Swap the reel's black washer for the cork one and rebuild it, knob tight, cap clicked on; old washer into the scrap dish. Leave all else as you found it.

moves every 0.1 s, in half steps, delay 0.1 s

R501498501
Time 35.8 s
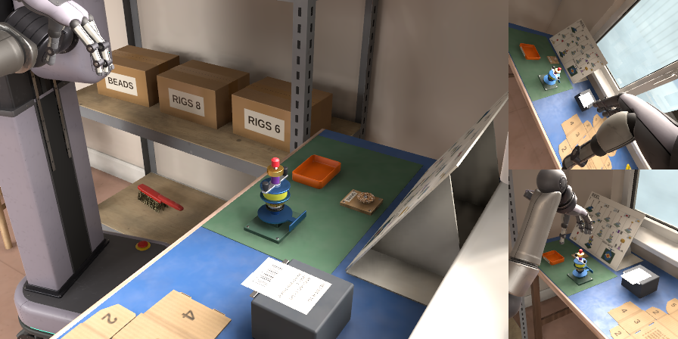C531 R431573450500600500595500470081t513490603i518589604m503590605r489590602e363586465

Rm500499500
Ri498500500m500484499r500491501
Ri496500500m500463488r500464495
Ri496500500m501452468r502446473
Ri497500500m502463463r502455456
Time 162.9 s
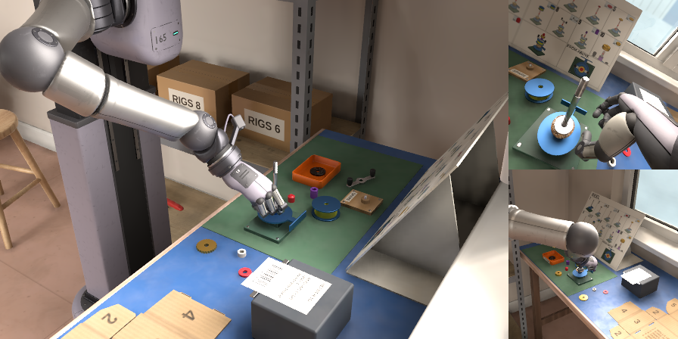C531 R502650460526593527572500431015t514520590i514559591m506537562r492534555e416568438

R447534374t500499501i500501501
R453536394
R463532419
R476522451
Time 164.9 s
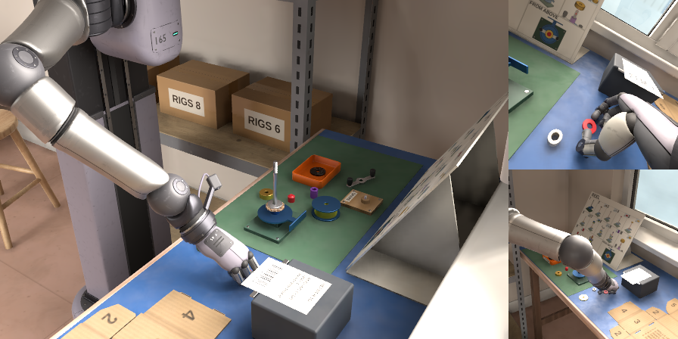C531 R493666436526593527572500431010t515523591i515555592m506537562r492534555e410574439

Rt500498499i500499499
Rt499500499i500497498m500500499
Rt500504498i501495497m500500497r500500498
Rt500506498
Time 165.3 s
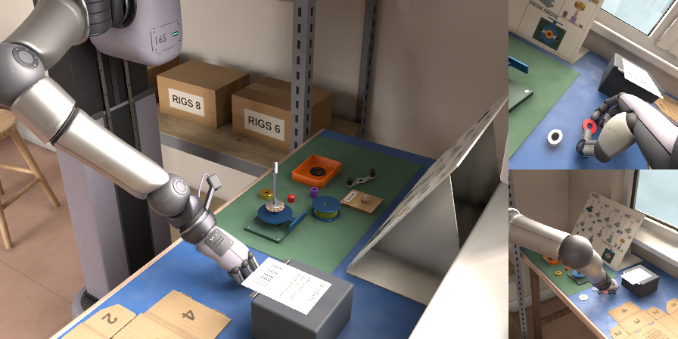C531 R493666436526593527572500431010t514522591i515553591m506537562r492534555e410574439

R501496502i501495498m500500497r500500497
R501478504t500507497i501493497m500500497
R504456509r500500498
R510424525i501492497m500500497r500500498e480458499
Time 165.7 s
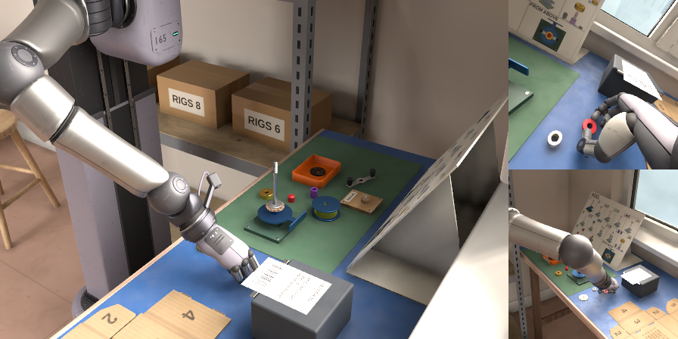C531 R493664436526593527572500431009t514523591i515553592m506537558r492534552e410574439

R516400545
R524386563m500500497r500500498
R529384577
R534390588m500500498r500500498
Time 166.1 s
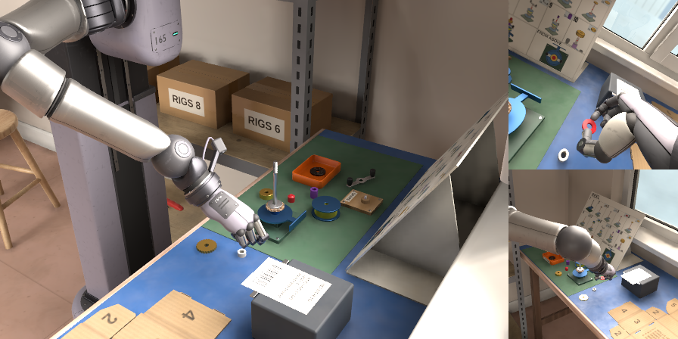C531 R496648442526593527572500430009t514523591i515553592m506537555r492534550e407566439

R537396596
R541408605
R542424610m500501499r500501499e555466498
R538452600
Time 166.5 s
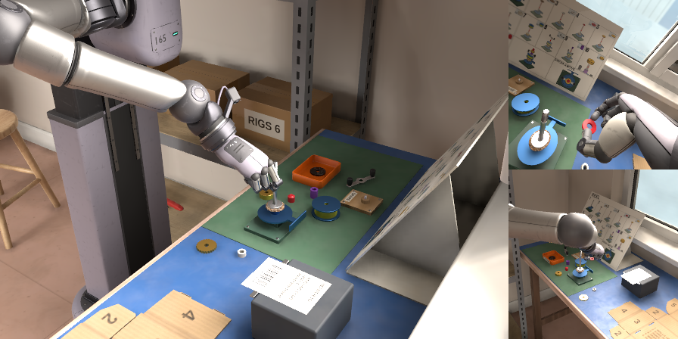C531 R502632458526593527572500431009t514523591i515553592m506537553r492534548e409558439

R531476583
R520492554
R511498529r500501499
hold
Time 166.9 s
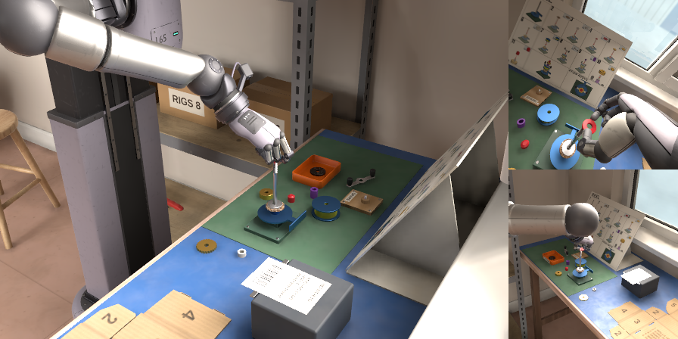C531 R507628470526593527572500431010t514523591i515553592m506538553r492535548e419555439

hold
hold
R501506502
R501514502
R501524502
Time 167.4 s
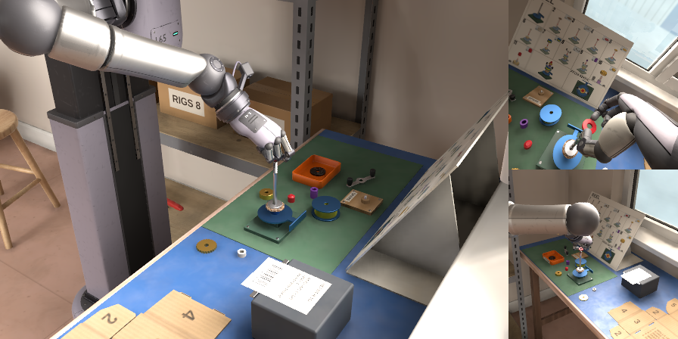C531 R507628471526593527572500431010t514523591i515553592m506538553r492536547e421555439

R499536503
R499556503
R501578502
R501590502
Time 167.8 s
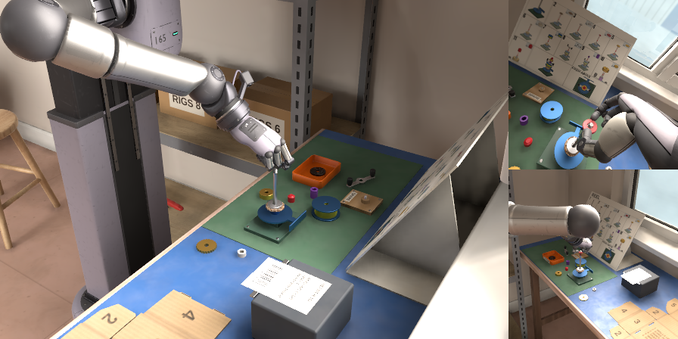C531 R507633471526593527572500431010t515523591i515553592m506538553r492536547e423558439

R501594502e526560499
R501580502
R501562502t500505497i501494497
R501536502t500502499i500498499
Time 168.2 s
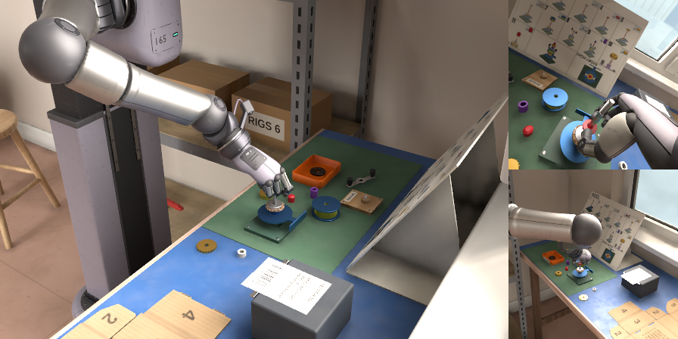C531 R507648471526593527572500431010t514523591i515553592m506538553r492536547e427566439

Rt500499500i500501500
Rt500497500i500502500
Rt500496500i500504500
Ri499506500m500500501r500499501
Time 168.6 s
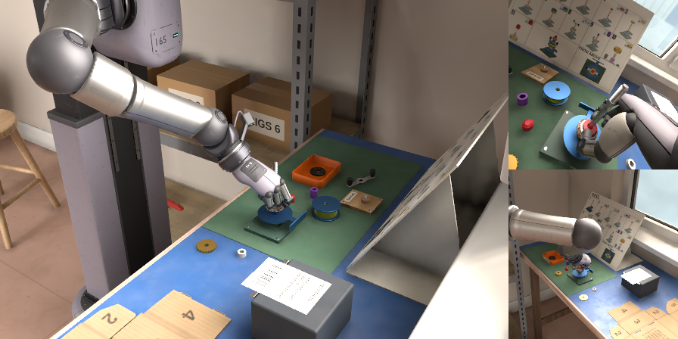C531 R507653471526593527572500431011t514522591i515554592m506538553r492536547e428569439

Rt500499500i500504500m500499505r500499504
Rt500501499i500502499m500498506r500498505
Rm500499506r500498505
R500498500m500500505r500499505
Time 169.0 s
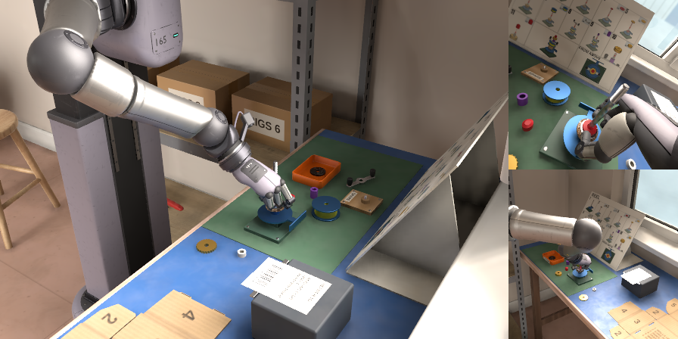C531 R507653471526593527572500431016t514519591i514559592m506537557r492534550e429569439

R496486498
R487476495
R459476480m500500501
R429486464t499496500i499504500
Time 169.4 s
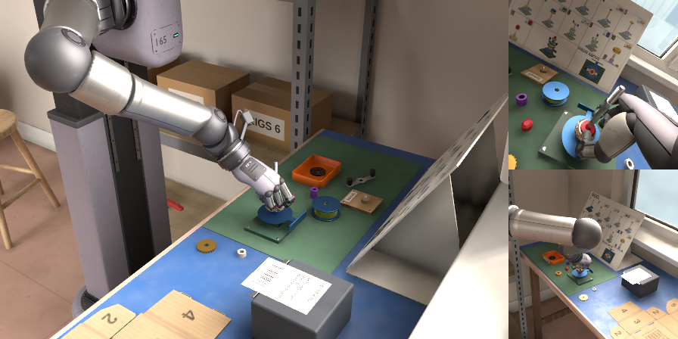C531 R506651470526593527572500431015t514520590i514559591m506537561r492533555e427568439

R403502448t499492500i499508500
R386518440
R382530438
R384538442
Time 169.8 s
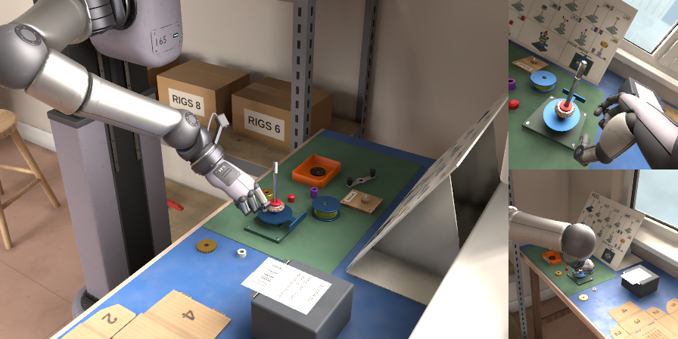C531 R493651463526593527572500431024t513514590i514565591m506537562r492533555e409567439

R400540450
R421536460
R451524475
hold
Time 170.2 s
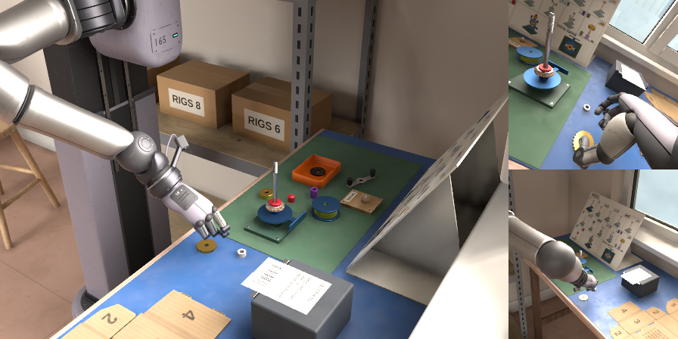C531 R476657454526593527572500431027t513512590i513566591m506537562r492533555e389571444

R492504496
hold
R500500500500500500500
R501500502
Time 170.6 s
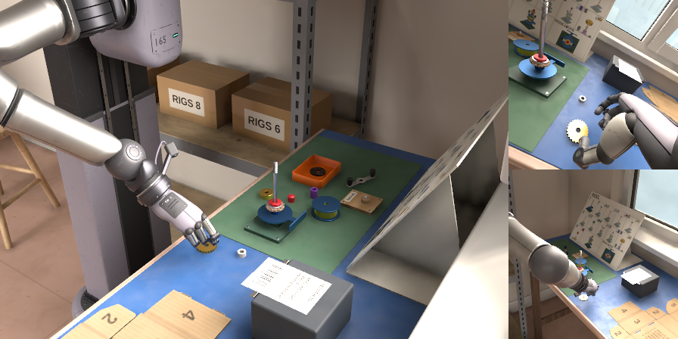C531 R472658452526593527572500431027t513512590i513566591m506537562r492533555e386572446

hold
hold
hold
R508512509
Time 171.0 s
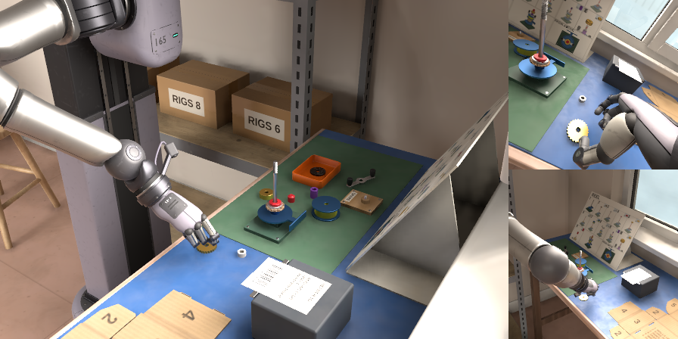C531 R472658452526593527572500431027t513512590i513566591m506537562r492533555e386572446

R516526516
R516536516
R512538511
R505528507
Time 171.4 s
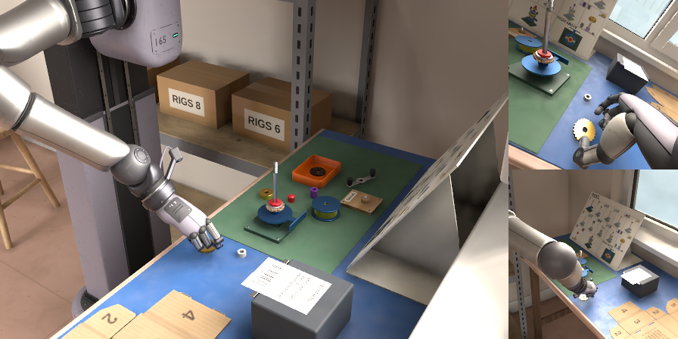C531 R474663454526593527572500431027t513512590i513566591m506537562r492533555e392572443

Rt500503500i500496500
Rt500504500i500495500
Ri500495500
Rt501503500i501495500
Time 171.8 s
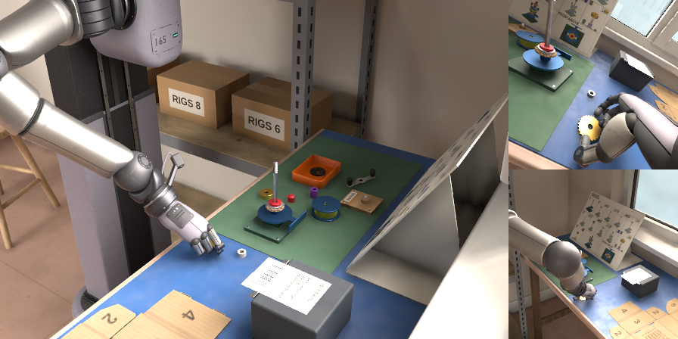C531 R474665454526593527572500431022t513515590i514563591m506537562r492533555e395573442

Ri501495500
Rt500501500i500497500
Ri500497499
Rt500506498i501494497m500500498r500501498
Rt500509498i502491496m500500497r500500497
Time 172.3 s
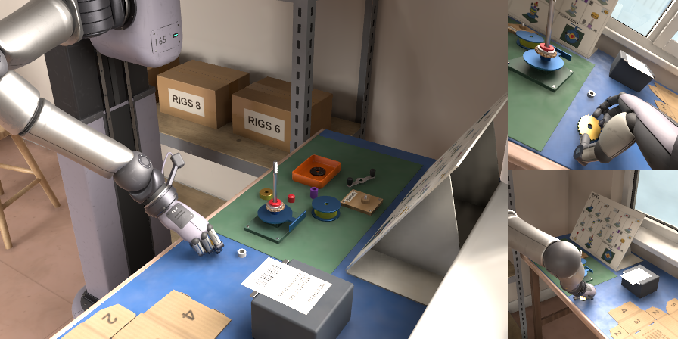C531 R474665454526593527572500431020t514516591i514560592m506537562r492533555e395573442

R503488501t500508498
R503468501t500510497i502488496m500500497r500500498
R511438505m500500497r500500498
R521406512r500500498
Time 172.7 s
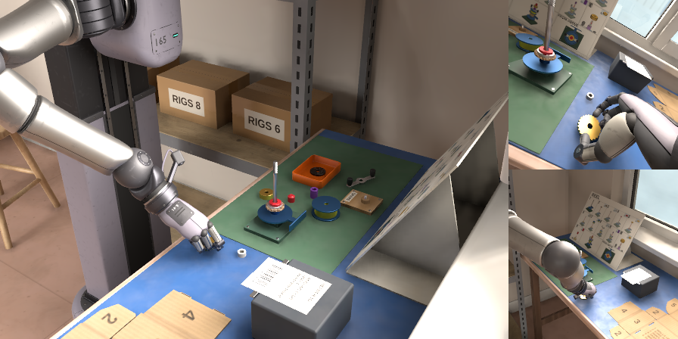C531 R475663454526593527572500431020t514516591i515560592m506537558r492534552e394572442

R540384523
R556376535m500500497r500500498
R570382541
R582390548e563456476
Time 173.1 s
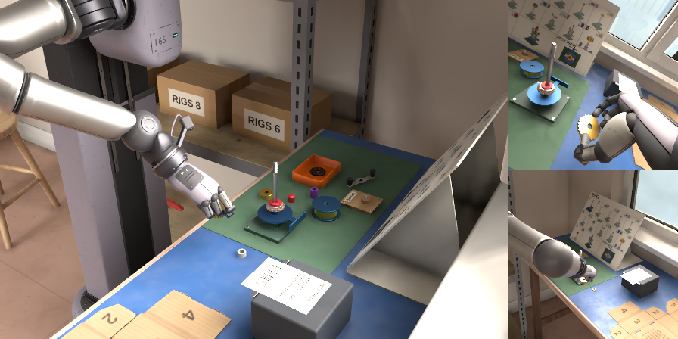C531 R481645457526593527572500431020t514516591i515560592m506537555r492534550e389569445

R594404552m500501498r500501498e600446472
R604420559e625442474
R603442558
R591470551
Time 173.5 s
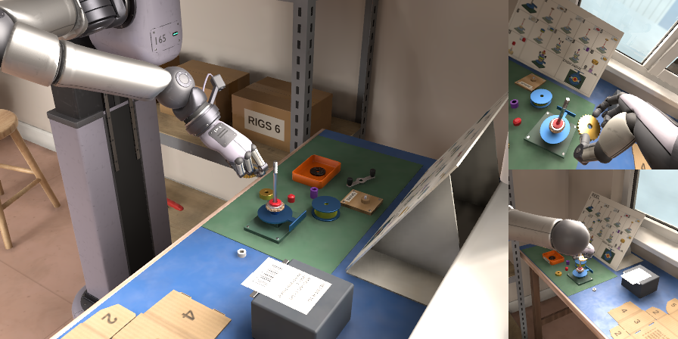C531 R496630465526593527572500431020t514516591i515560592m506538553r492535548e403560440

R566488539r500501500
R539498524
hold
hold
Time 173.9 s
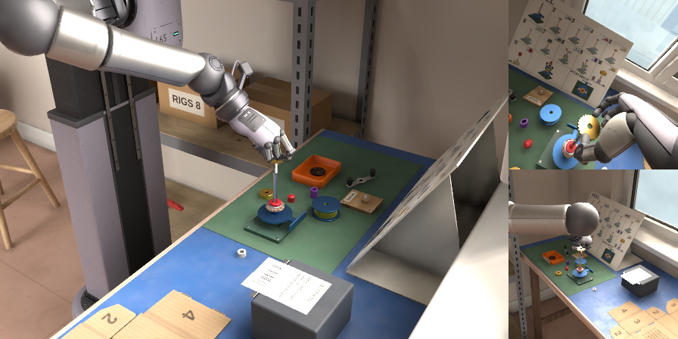C531 R507627471525593527572500431020t514516591i515560592m506538553r492535547e420555439

R501498502
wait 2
R498504501
R498512501
R498522501
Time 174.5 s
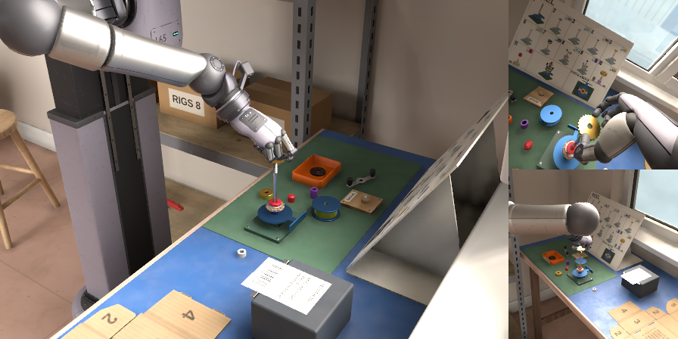C531 R507628471526593527572500431020t514516591i515560592m506538553r492535547e421555439

R498534501
R498554501
R501574502
R501588502
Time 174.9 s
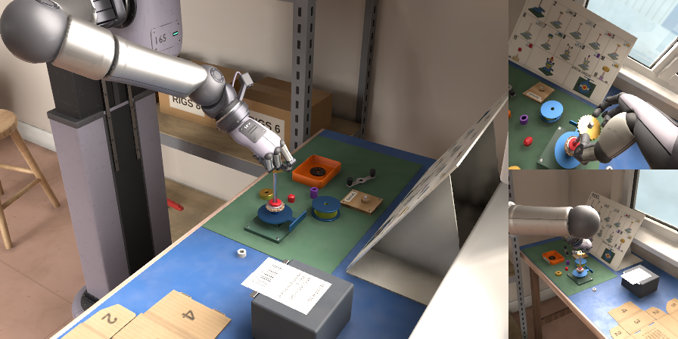C531 R507634471526593527572500431020t514516591i515560592m506538553r492535547e422558439

R501590502e526560499
R501578502e522550500
R500558500t501508498i501491497
R501534502t500503499i500497499
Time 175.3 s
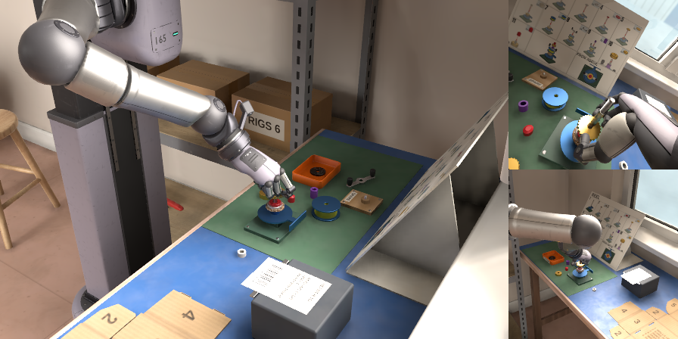C531 R507648471526593527572500431020t514516591i515560592m506538553r492535547e426566439

R501516502t500499500i500501500
Rt499498500i500503500
Rt499496500i500504500
Rt499496500i499506500m500500501r500500501
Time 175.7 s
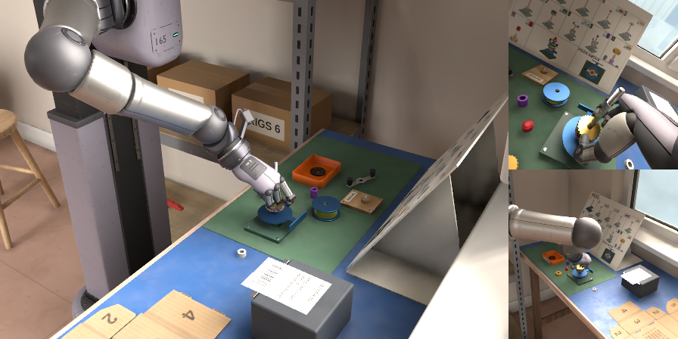C531 R507651471526593527572500431022t514515591i514562592m506538553r492535547e428568439

Rt500498499i499504499m500499505r500499504
Rt500500499m500498506r500498505
Rm500499506r500498505
R498492501t500501500m500500505r500499504
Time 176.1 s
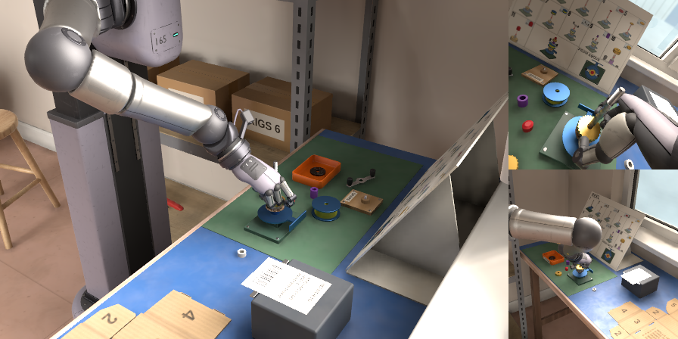C531 R507651471526593527572500431027t513512591i514566591m506536558r492534551e428568439

R496480498i500499500r500500503
R487476485
R471482462m500500501
R455498439t500505500i500495500
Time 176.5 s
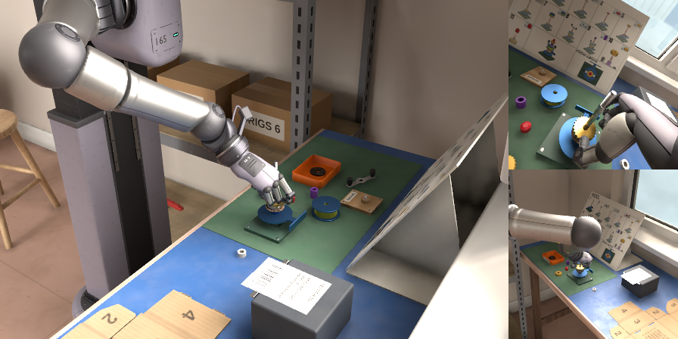C531 R506649469526593527572500431026t513513591i513566591m506536562r492534555e426567439

R443516421
R437530412i500495500
R434540412i500495500
R440540420
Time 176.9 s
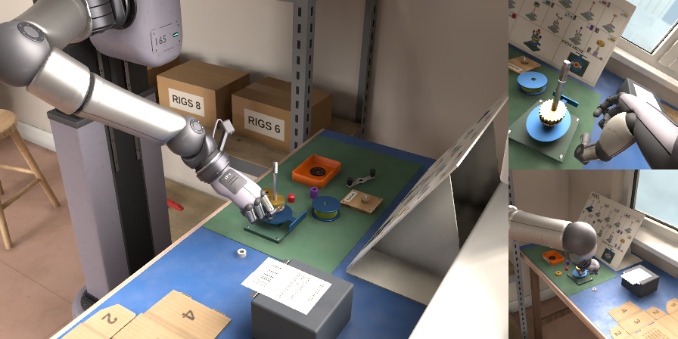C531 R497651457526593527572500431019t513517591i514560591m506536562r492534555e414566438

R450536435t500502500i500497500
R466526455t501503500
R481514476t501504500
Rt500500499i500498499
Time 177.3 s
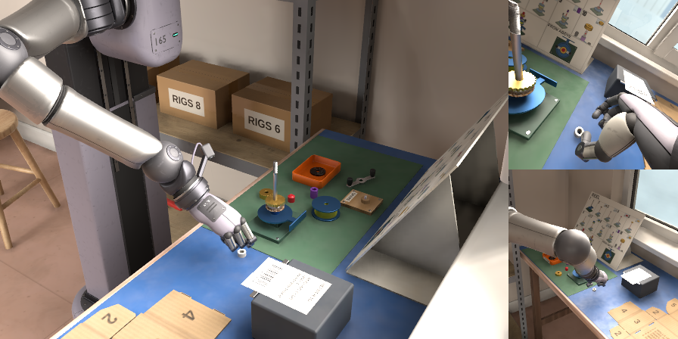C531 R489657446526593527572500431014t514520591i514557591m506536562r492534555e405568440

Rt500503498i501495498m500500499r500500499
Rt500500499i500499500m499500500r500500501
Rt501504499i501497499m500500499r500500499
R501500502t500500501i499503501m500500501r500500501
R507508507
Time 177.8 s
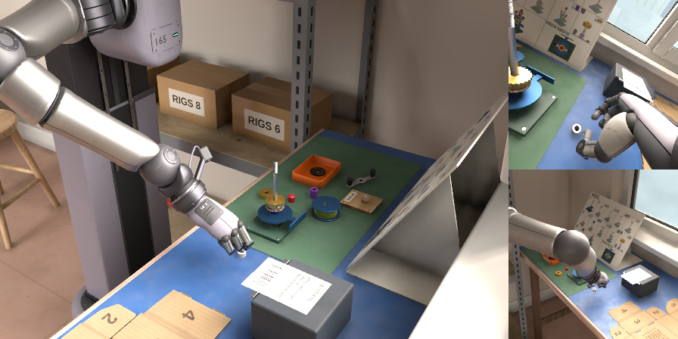C531 R488657446526593527572500431011t514522589i515554591m505536561r492534555e404568440

R514518513t500499501i499503501
R516528516
R513536515
R508536512
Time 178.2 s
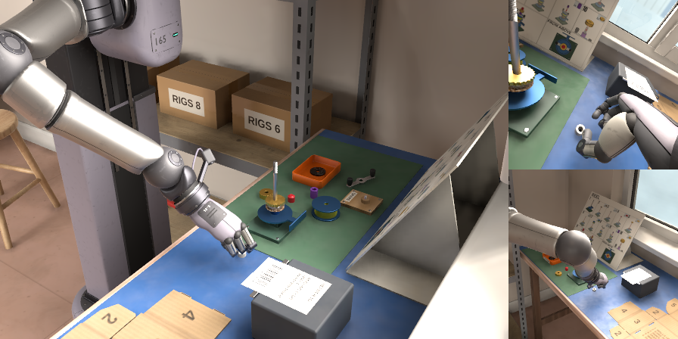C531 R490660447526593527572500431012t514522590i514557591m505536562r492534556e407570439

R503532505e510524500
R502520503e501520502
Rt500504500i500496500e498510501
Rt500505500
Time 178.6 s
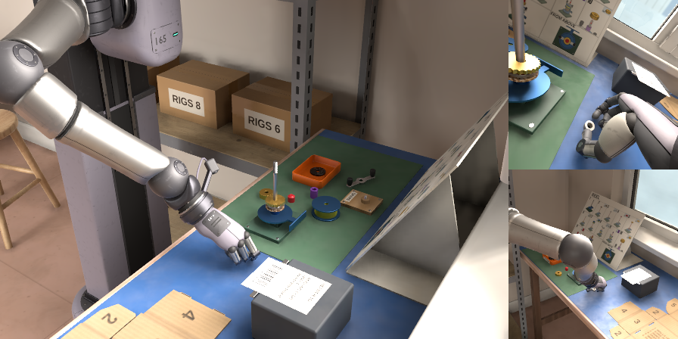C531 R491665448526593527572500431012t514522591i514557591m505536562r492534556e410573439

Ri500495500
Ri500495500
Ri500495500
Rt500497500i500499500
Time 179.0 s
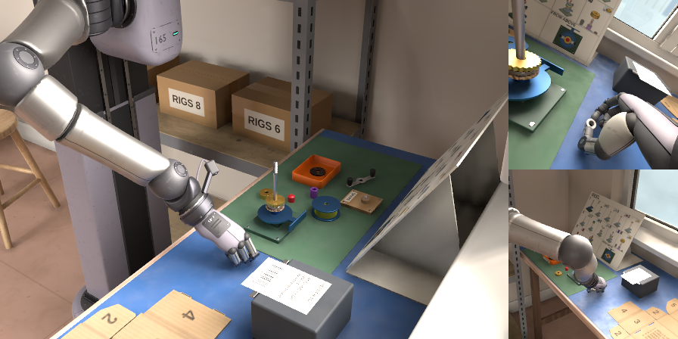C531 R491666448526593527572500431005t514526591i515552592m505536562r492534556e410574439

Rt500500498i500498498m500500499r500500499
Rt501504497i501496497m500500497r500500497
Rt501506497
R501490502t501506498i501495498m500500497
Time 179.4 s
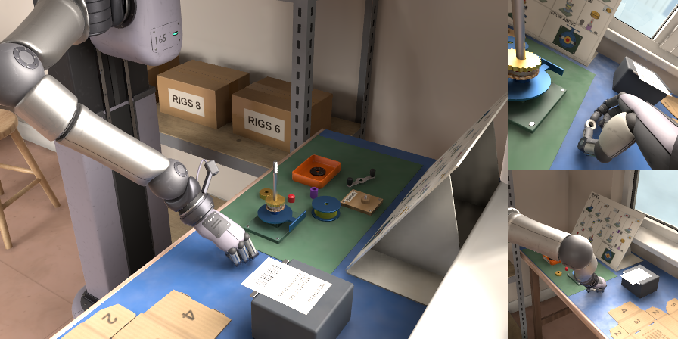C531 R491666448526593527572500431005t514526590i515550591m505536561r492534555e410574439

R502474503m500500497r500500498
R507448510r500500498
R514420520t501506498i501494498m500500497r500500498
R523400533r500500498
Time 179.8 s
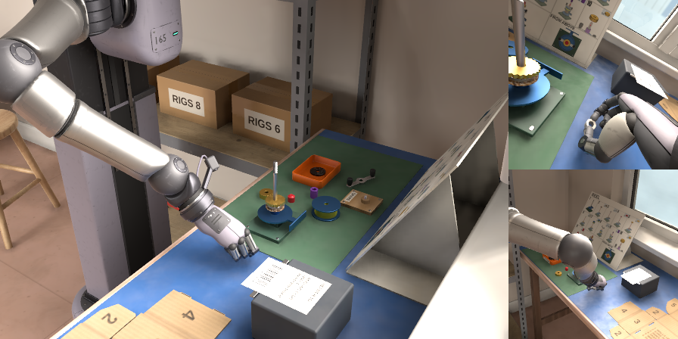C531 R491662448526593527572500431004t515526590i515550591m506536558r492534552e409572439

R527388542
R533386550m500500498r500500498e497452502
R537388557e508450502
R541396566e524452500
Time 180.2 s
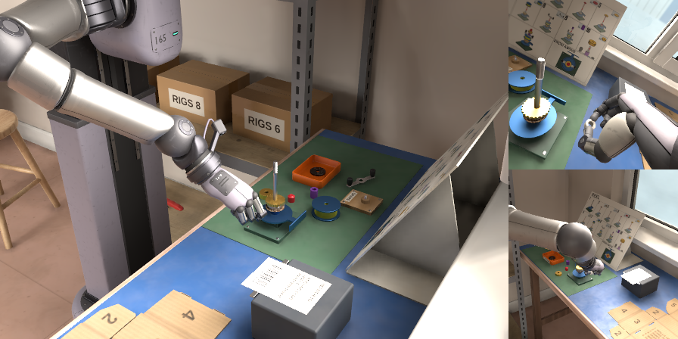C531 R495645454526593527572500431004t515526590i515550592m506536555r492534550e407563439

R548406573m500501499r500501499
R550428575
R544458567
R533482550
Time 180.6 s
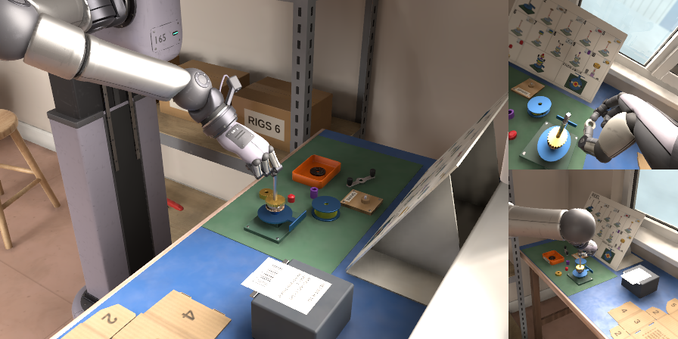C531 R503630465526593527572500431004t515526590i515550592m506537554r492534548e414556439

Ri501494497m500501499r500501499
hold
hold
hold
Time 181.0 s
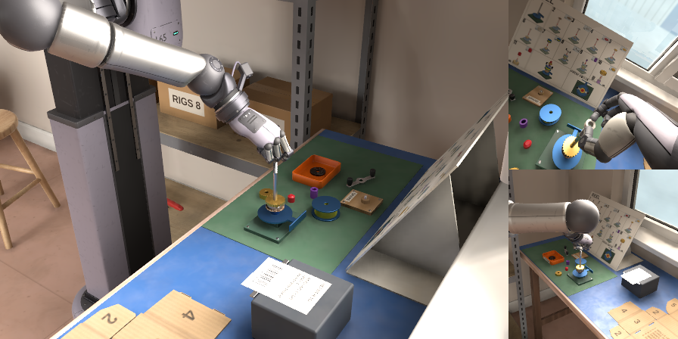C531 R507628471526593527572500431005t515526590i515550592m505538553r492535547e421553440

R502506503
R502514503
R502522503
R499530503
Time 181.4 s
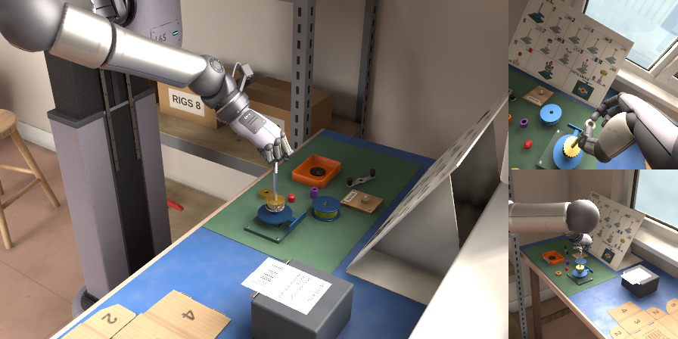C531 R507629471526593527572500431005t515526590i515550592m505538553r492536547e421554440

R499548503
R500568500
R501584502
R501588502e526560499
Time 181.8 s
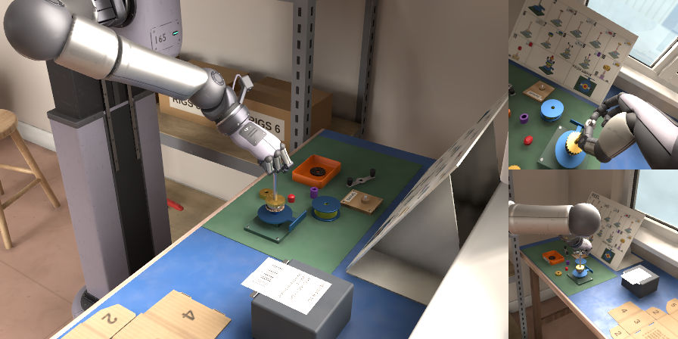C531 R507636471526593527572500431005t515526590i515550592m505538553r492536547e424558439

R501574502
R501556502t500505499i500495498
R501532502t500502499i500498499
Rt500499500i500501500
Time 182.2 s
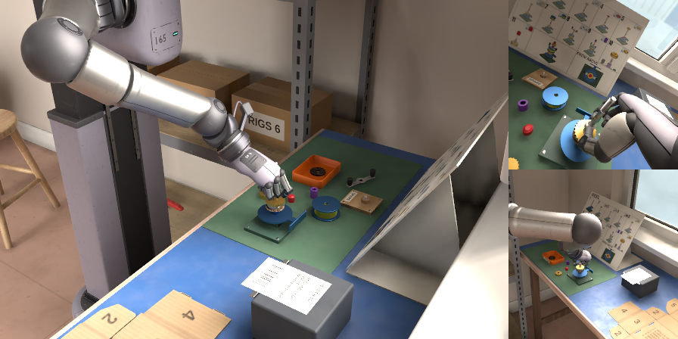C531 R507648471526593527572500431005t515526590i515549592m505538553r492536547e428566439

Rt500498500i500502500
Rt500496500i500504500
Ri500504500
hold
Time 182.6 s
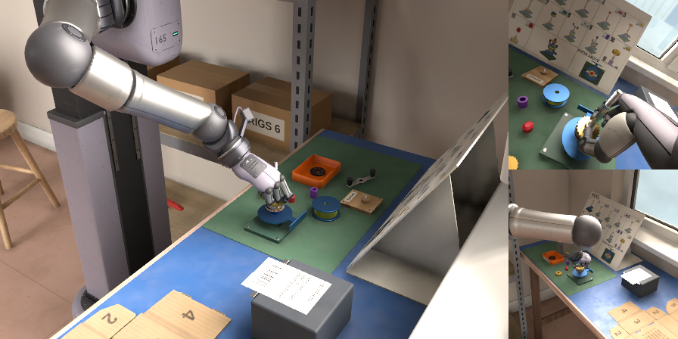C531 R507650471526593527572500431008t515524590i515552592m505538553r492536547e428567439

Rt500501500i499503500m500499504r500499504
Rt500501500m500500505r500498505
Rm500500505r500499506
R499496503m500500505r500499505
